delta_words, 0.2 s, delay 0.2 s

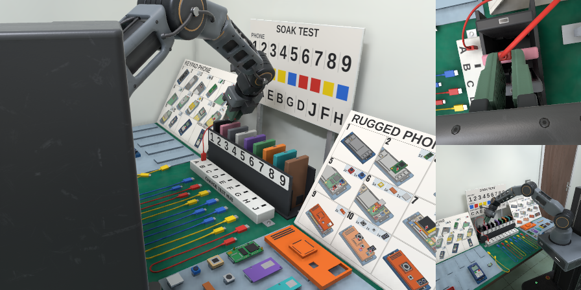R 48 324 998, -30 81 50, 85 0 52, 11. Base. Camera 1307, 0 39 92, 100 0 0

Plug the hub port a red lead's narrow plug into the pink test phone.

R left 1 down 14 away 1 close 11 B500500500
